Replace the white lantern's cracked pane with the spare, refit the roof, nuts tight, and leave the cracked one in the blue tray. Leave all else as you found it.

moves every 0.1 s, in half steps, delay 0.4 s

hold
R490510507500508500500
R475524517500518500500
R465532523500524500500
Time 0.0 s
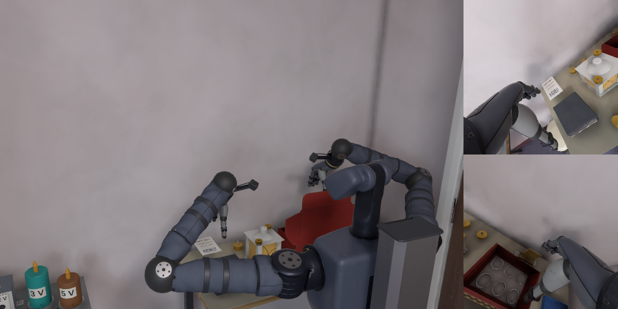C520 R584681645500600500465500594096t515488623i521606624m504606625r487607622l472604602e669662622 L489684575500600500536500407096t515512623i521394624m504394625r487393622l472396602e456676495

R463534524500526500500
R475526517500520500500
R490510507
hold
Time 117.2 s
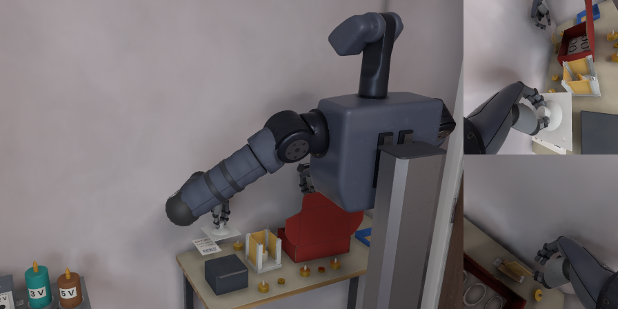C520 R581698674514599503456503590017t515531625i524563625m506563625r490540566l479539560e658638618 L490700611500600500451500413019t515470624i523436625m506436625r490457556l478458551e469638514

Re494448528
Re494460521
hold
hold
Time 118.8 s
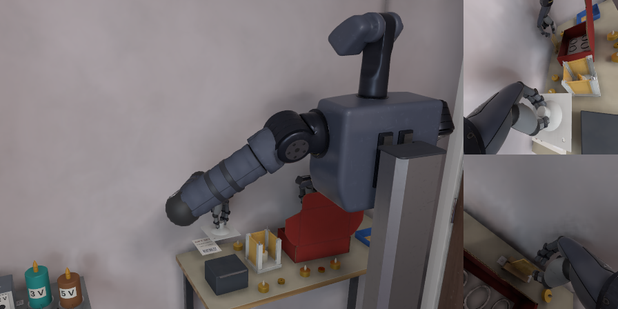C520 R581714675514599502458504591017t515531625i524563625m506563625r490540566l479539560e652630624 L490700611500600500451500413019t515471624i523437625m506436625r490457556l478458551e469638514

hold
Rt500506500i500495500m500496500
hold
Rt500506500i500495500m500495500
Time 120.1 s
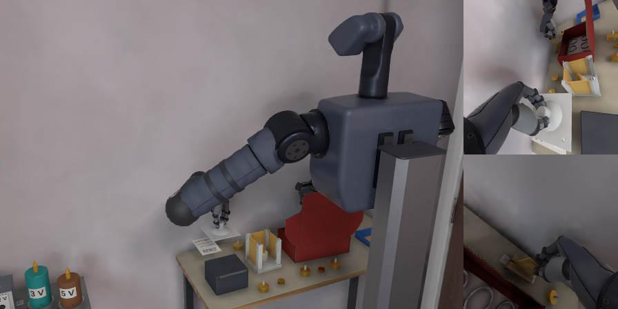C520 R581718675514599503458504591000t515538626i524554626m506554626r490540566l479539560e651631624 L490700611500600500451500413019t515471624i523437625m506436625r490457556l478458551e469638514

R500474500i499492497r500500497l501500497
Rr500500497l500500498
Rr500500497l500500498
hold
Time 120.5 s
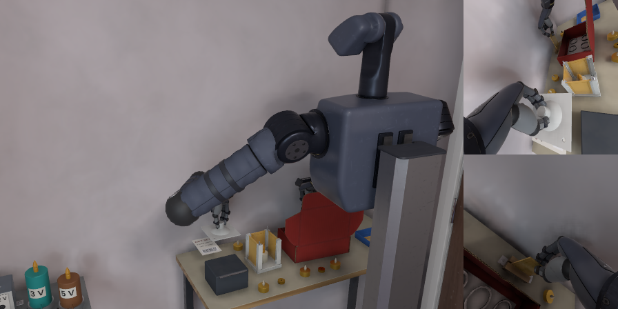C520 R581711675514599503458503591000t515541624i524555626m506555625r490540563l479539557e654628625 L490700611500600500451500413019t515471624i523437625m506436625r490457556l478458551e469638514

R500494500m500493496r500501498l500501498
R498470494
R489442483e512472511
R467424457501500502500m500493497r499501499l500501499e504470514
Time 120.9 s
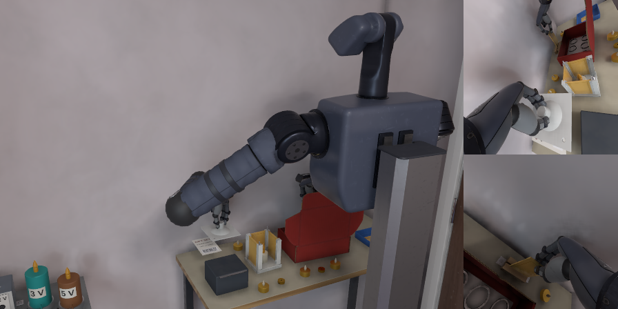C520 R581709675514599503458504591000t515541624i525554625m506555625r490540559l479540554e655628625 L490700611500600500451500413019t515471624i523437625m506436625r490457556l478458551e469638514

R446418430501500504500e493478512
R431424411501500504500e475490509
R421434404501498504500t502513495r500501499l500501499e455498508
R413450399e436508504
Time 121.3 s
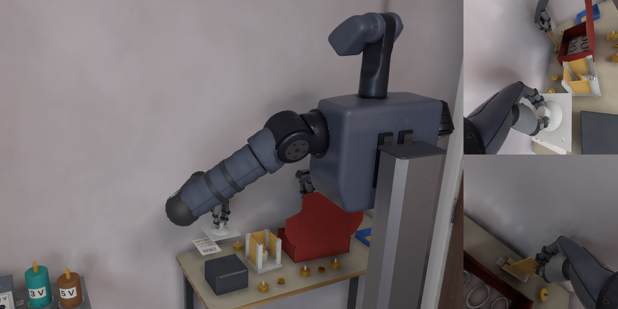C520 R579701672514599503458503591000t515541624i525554625m506555625r490541557l479540552e656623627 L490700611500600500451500413019t515471624i523437625m506436625r490457556l478458551e469638514

R411462399499500503500e421514500
R408474398501500504500e411518492
R410482397502498506500e406520486
R415486391502498506500e405522477
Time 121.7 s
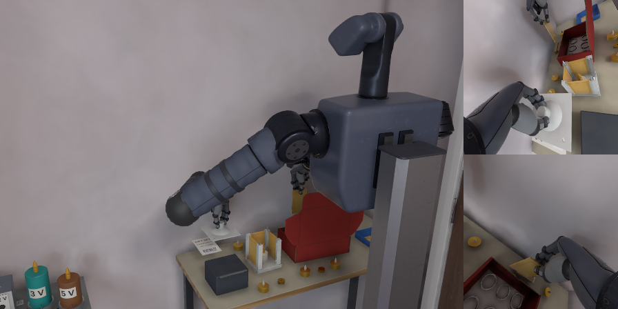C520 R564685653510599504457501590000t515541624i525554625m507555625r490542556l478542551e648623629 L490700611500600500451500413019t515471624i523437625m506436625r490457556l478458551e469638514

R426490386500498507500e410526469
R454496381500498507500e435530467
R486504385500498507500e460532469
R504522423502498506500e484528477
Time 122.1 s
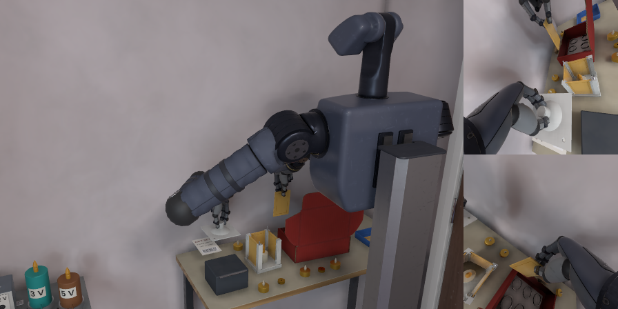C520 R544680631506600505457498590000t515541624i525554625m507555625r490542556l478542551e628627626 L490700611500600500451500413019t515471624i523437625m506436625r490457556l478458551e469638514

R508538466e502524484
R506530491e504514492
R503512501
hold
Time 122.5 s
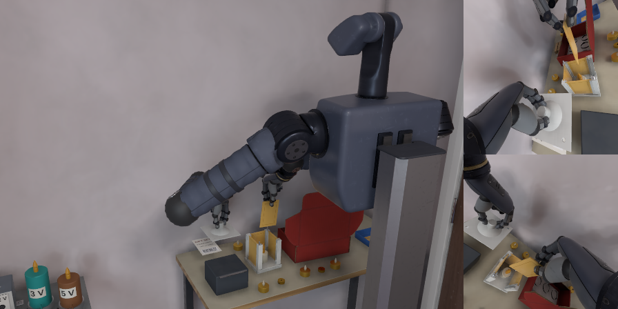C520 R535680607501600505456495590000t515541624i525554625m507555625r490542556l478542551e618633619 L490700611500600500451500413019t515471624i523437625m506436625r490457556l478458551e469638514

Lt501489497m500504499
hold
hold
hold
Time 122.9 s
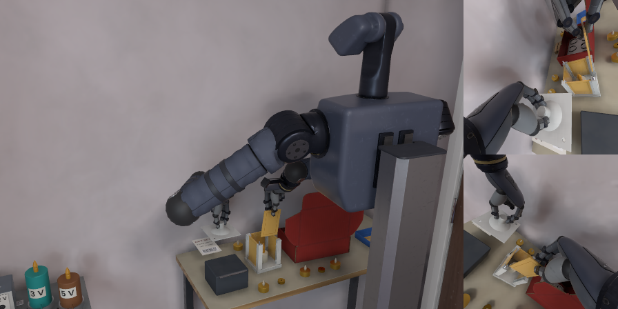C520 R536685605500600506456495590000t515541624i525554625m507555625r490542556l478542551e619635618 L490700611500600500451500413019t515471624i523437625m506436625r490457556l478458551e469638514

hold
hold
hold
R500500500
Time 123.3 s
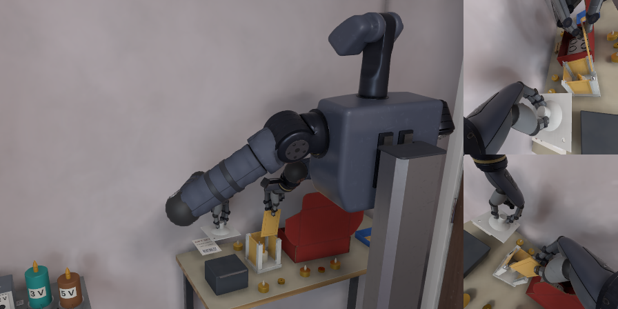C520 R536685605500600506456495589000t515541624i525554625m507555625r490542556l478542551e619635618 L490700611500600500451500413019t515470624i523437625m506436625r490457556l478458551e469638514

hold
Rt503514496m498492496r500501500
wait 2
R502506499500504500500
R502512499500508500500
R502518499
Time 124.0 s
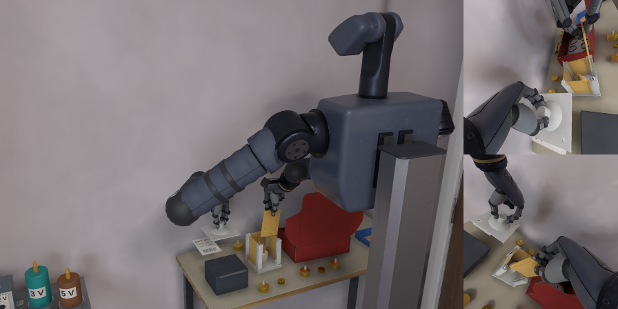C520 R536685605500600506456495589000t515541625i525554625m506554625r490543556l478542551e619635618 L490700611500600500451500413019t515470624i523437625m506436625r490457556l478458551e469638514

R502520499
R501520502
R501518502
R506512501
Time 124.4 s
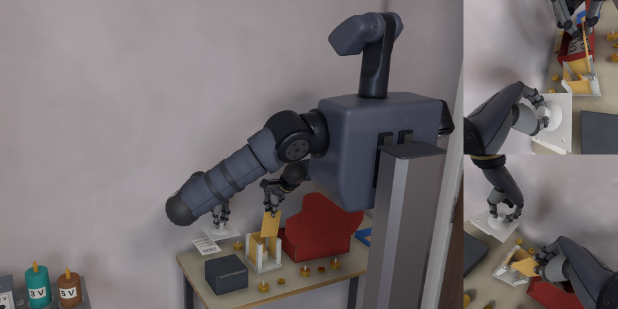C520 R536687605501600506459495591000t515541625i525554625m505554625r490543556l478542551e618637617 L490700611500600500451500413019t515470624i523437625m506436625r490457556l478458551e469638514

R507506503
R502514499503500493500
R495522496504500488500
R496520498
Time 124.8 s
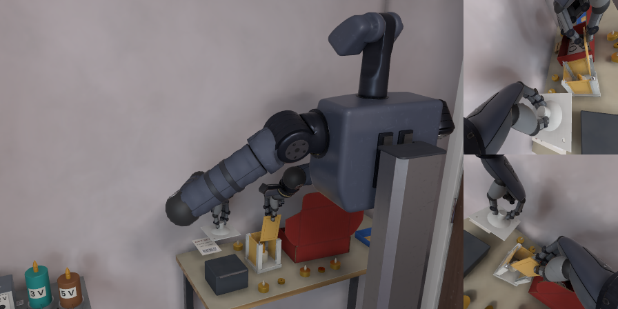C520 R536691605500600506459495591000t516541625i525554625m505554625r490543556l478542551e619638616 L490700611500600500451500413019t515470624i523437625m506436625r490457556l478458551e469638514

R501516502501502494500t501514495m500494498
R508514504
hold
R511512505499500498500
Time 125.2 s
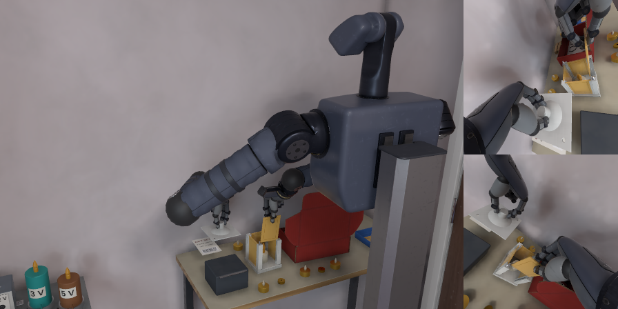C520 R535692604504600508458495591000t516541625i525554625m505554624r490543556l478542551e615638615 L490700611500600500451500413019t515470624i523437625m506436625r490457556l478458551e469638514

R511504505498500504500
R512494507494500509500
R509488506e518492512
R505486504e504490509
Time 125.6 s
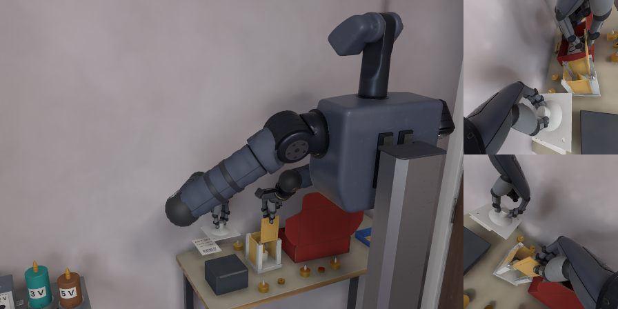C520 R535692604505600508459495591000t516541625i525554625m506554625r490543556l478542551e615638615 L490700611500600500451500413019t515470624i523437625m506436625r490457556l478458551e469638514

R501488502e499494506
Re501498502
hold
hold
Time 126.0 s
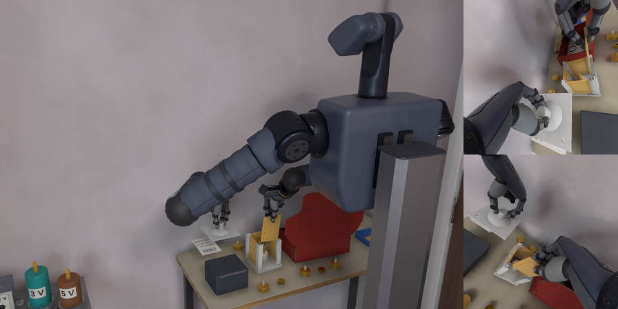C520 R537690605501600506459495591000t516541625i525554625m506554625r490543556l478542551e618637617 L490700611500600500451500413019t515470624i523437625m506436625r490457556l478458551e469638514

hold
hold
R502500499497498502500t500514494m500493496
R502500499495496503500
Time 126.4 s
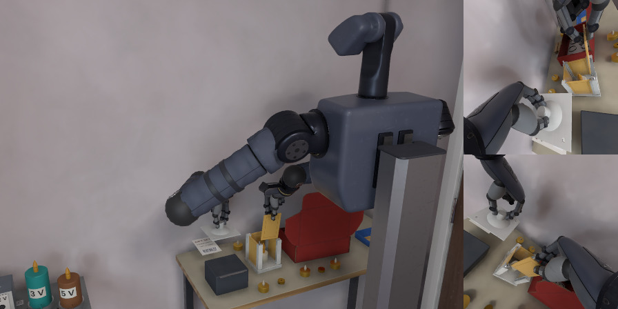C520 R537689605501600506459495591000t516541625i525554625m506554625r490543556l478542551e618637617 L490700611500600500451500413019t515470624i523437625m506436625r490457556l478458551e469638514

R502502499492496503500
R500502500492496503500
R501500502i498494498m500495498
hold
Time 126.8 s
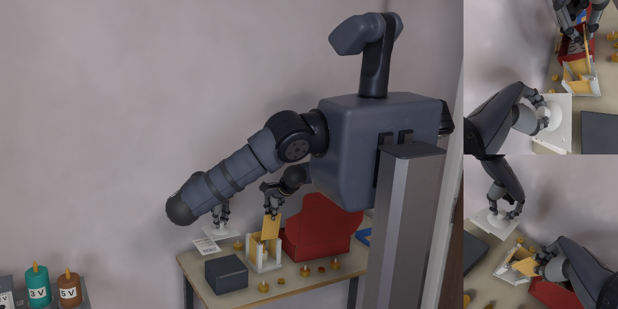C520 R537689605500600504458496591000t516541625i525554625m506554625r490543556l478542551e620637617 L490700611500600500451500413019t515470624i523437625m506436625r490457556l478458551e469638514

hold
hold
R500502500
R498504501
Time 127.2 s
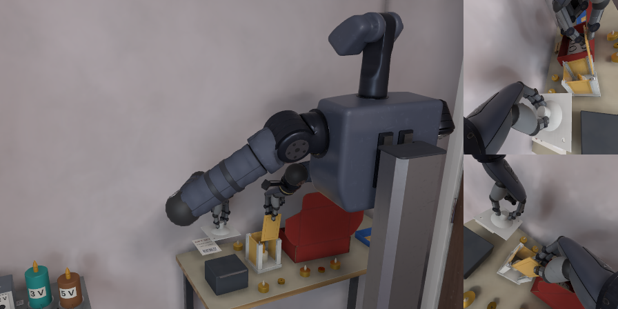C520 R537690605499600500456499590000t516540625i524554625m506554625r490543556l478542551e621637618 L490700611500600500451500413019t515470624i523437625m506436625r490457556l478458551e469638514

R497506499
R499506498
R502506499 Lt500490497
R500506500
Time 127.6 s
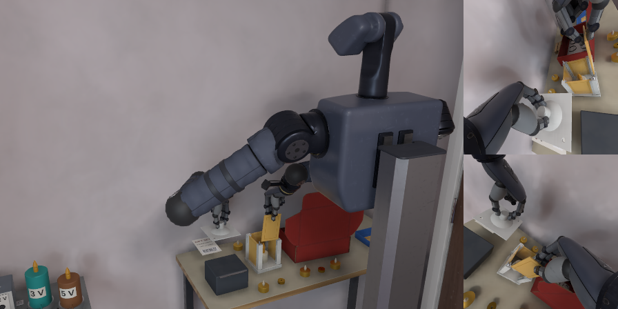C520 R536690605499600500456499590000t516541624i524554626m507554625r490543556l478542551e621637618 L490700611500600500451500413019t515470624i523437625m506436625r490457556l478458551e469638514

R501504502
hold
hold
hold
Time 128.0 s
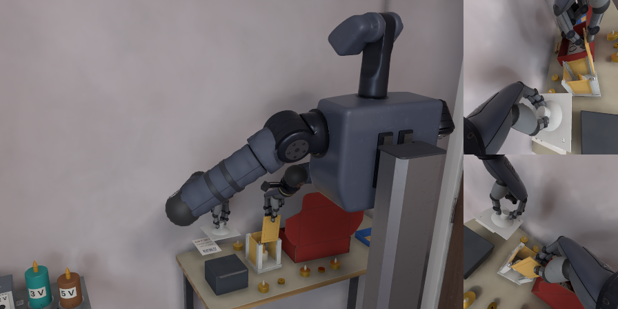C520 R536691605499600500456499590000t516541624i524554626m507554625r490543556l478542551e621638617 L490700611500600500451500413019t514470624i523437625m506436625r490457556l478458551e469638514

R503500501
R501496502
hold
R499498503
Lt502490498
hold
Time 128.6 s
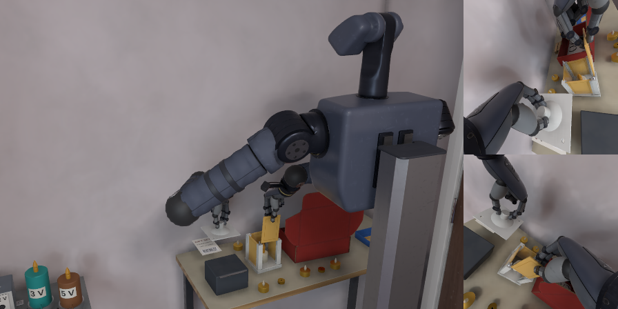C520 R536691605499600500456499590000t516541624i524554626m507554625r490543556l478542551e621638617 L490700611500600500451500413019t514470624i523437625m506436625r490457556l478458551e469638514

hold
R500498500
R498498501t500514495m499494497
R498500501
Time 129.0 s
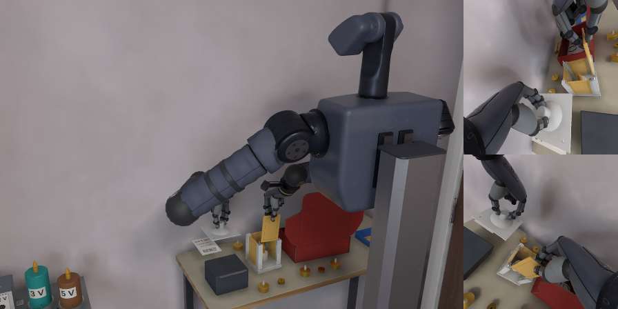C520 R536691605499600500456499590000t516541624i524554626m507554625r490543556l478542551e621637618 L490700611500600500451500413019t514471624i523437625m506436625r490457556l478458551e469638514

R500504500
R502506499
R502506499
hold
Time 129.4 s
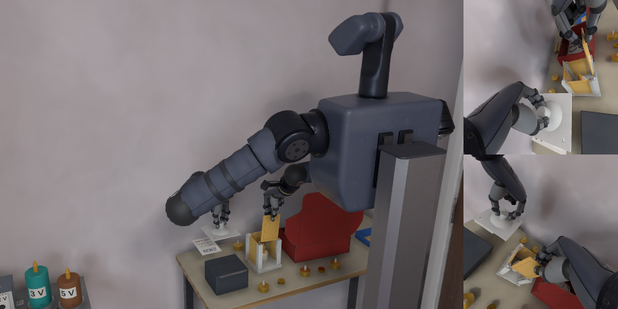C520 R536691606499600500456499590000t515541624i524554626m506554625r490543556l478542551e621637618 L490700611500600500451500413019t515471624i523437625m506436625r490457556l478458551e469638514

hold
R501500502
hold
hold
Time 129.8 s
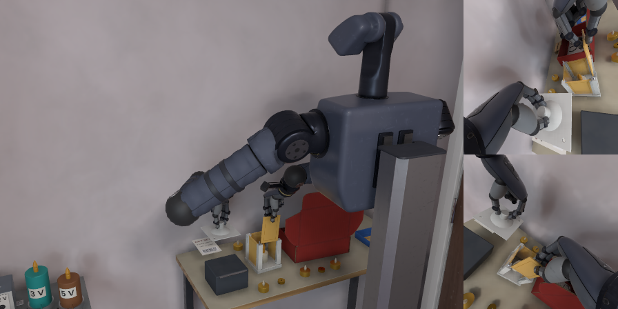C520 R536692605499600500456499590000t515541625i524554626m506554625r490543556l478542551e621638617 L490700611500600500451500413019t515471624i523437625m506436625r490457556l478458551e469638514

hold
R503500501
R503502501
R502504496503498501500
R501506494506498498500
R500508493508498497500
R498508494508500497500
R499506496
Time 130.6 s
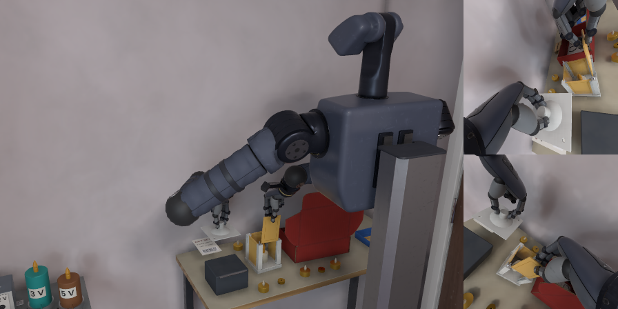C520 R536692606499600501456499590000t515541625i524554626m506554625r490543556l478542551e622638617 L490700611500600500451500413019t515471624i523437625m506436625r490457556l478458551e469638514

hold
hold
hold
R495508496502500496500e484496498
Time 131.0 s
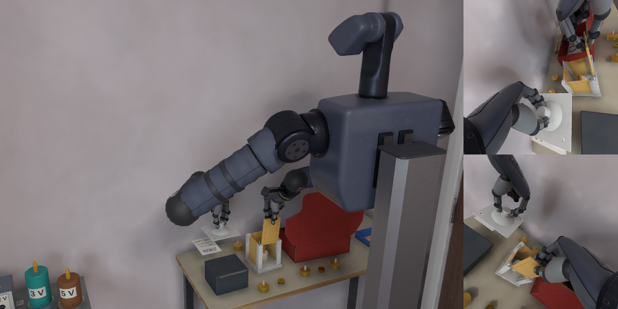C520 R536694605500600506455495589000t515541625i524554626m506554625r490543556l478542551e620639616 L490700611500600500451500413019t515471624i523437625m506436625r490457556l478458551e469638514

R491518494506500491500
R491528494506500491500
R494536494504500495500
R498544497
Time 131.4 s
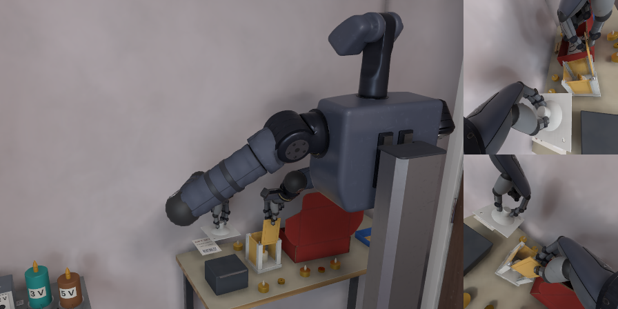C520 R536694604501600506455495589000t515541625i524554626m506554625r490543556l478542551e619639616 L490700611500600500451500413019t515471624i523437625m506436625r490457556l478458551e469638514

R502552499
R501554502500500500500e497514485
R500552500
R499540498
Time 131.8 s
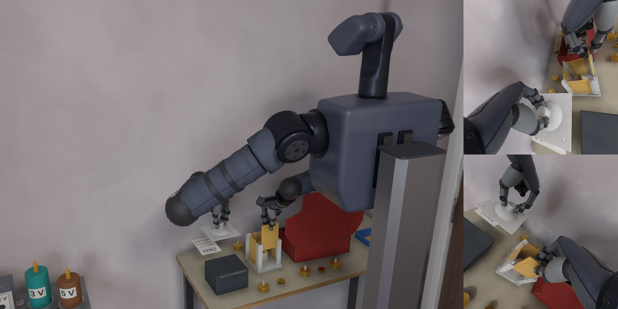C520 R535701603506599510455494589000t515541625i524554626m506554625r490543556l478542551e615641612 L490700611500600500451500413019t515471624i523437625m506436625r490457556l478458551e469638514

R501530497
R502522499
R501516502
R500508500
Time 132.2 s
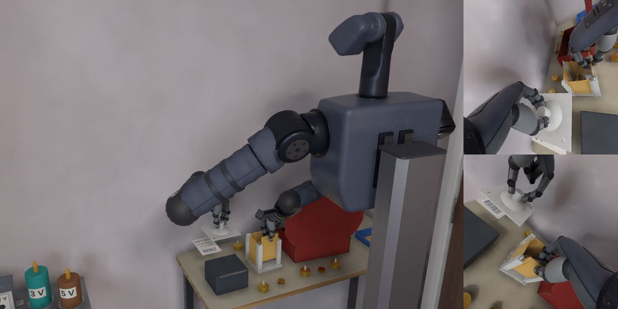C520 R535712604506599509455494589000t515541625i524554626m506554625r490543556l478542551e614644609 L490700611500600500451500413019t515471624i523437625m506436625r490457556l478458551e469638514

hold
hold
hold
Rt500507498i499497499m500497499
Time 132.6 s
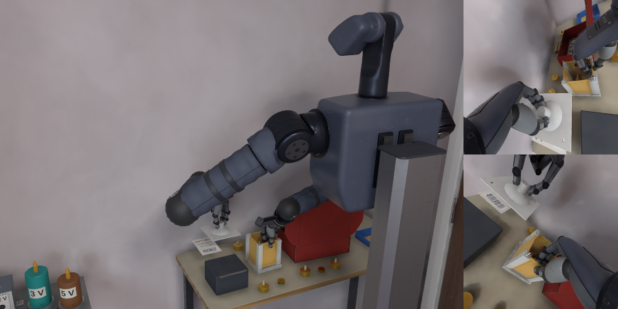C520 R535717604506599510455494589000t515541625i524554626m506554625r490543556l478542551e614646607 L490700611500600500451500413019t515471624i523437625m506436625r490457556l478458551e469638514

Rt499500500i500499500m500499500
Rt500499500i500502500m500502500
R500496500t500498500i500503500m500503500
R500476500t500497500i500504500m500504500
R499452503t500492500i500507500m500507500r500499502l500499501e502480521
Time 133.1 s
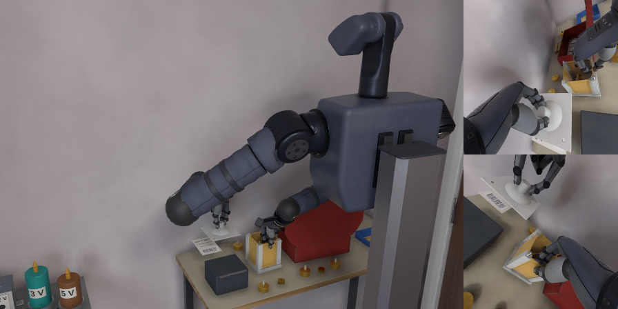C520 R535717603506599510455494589000t515540625i524554626m506554625r490543556l478542551e614646607 L490700611500600500451500413019t515471624i523437625m506436625r490457556l478458551e469638514

R499432513500498500500t500487500i500512500m500512500r500500504l501497503e502468532
R498422533498494501500r500499504l500498504 L506498501
R504422564496490501500r500497504l500500505 L523490502
R518428592494484502500r500498504l501499505 L548480504
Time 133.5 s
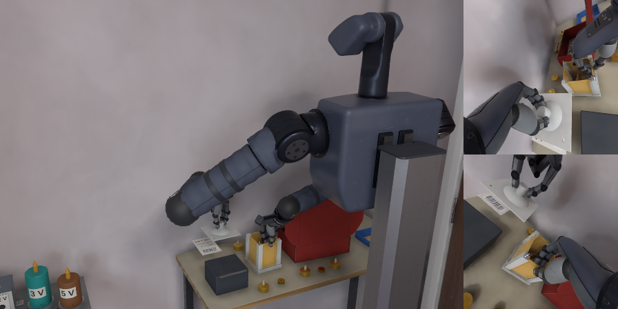C520 R534712604506599510455494589009t515535625i524559626m506559625r490543556l478542551e615644609 L490700611500600500451500413019t515471624i523437625m506436625r490457556l478458551e469638514

R546440601492482503500r500499505l501499504e583440563 L578470506500498500500
R571454599492484503500e604440555 L598462507
R585462595495484503500l500500501e614442542 L608458507
R585466592495482503500r500500501l500500501 L610458506499500498500
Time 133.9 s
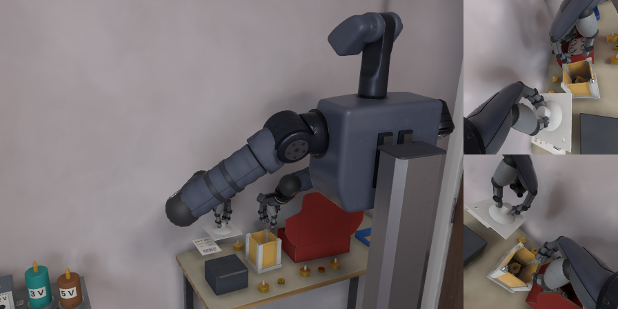C520 R535695616504600508448496585029t515525625i524569626m506569625r490540562l478540557e622634620 L495698611500600500451500413019t515471624i523437625m506436625r490457556l478458551e469638514

R578462592494480502500 L602472504
R567460593494482502500 L587492504
R551464579495486503500 L554516502
R534472559497488502500e541460504 L520530501
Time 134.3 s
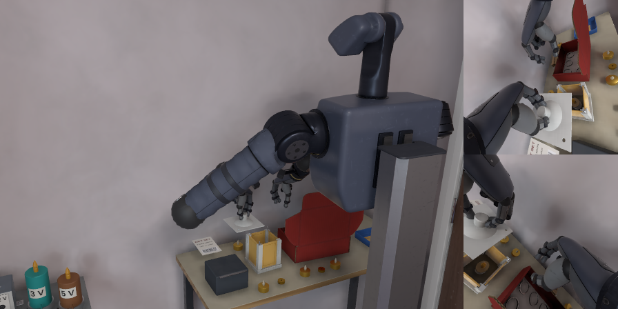C520 R552687637502600503438498578030t515525625i524569626m506569625r490540566l479539559e645622629 L518690613501600500452500412019t515471624i523437625m506436625r490457556l478458551e474643519

R517484529e521474503 L503524501
hold
R499502498
hold
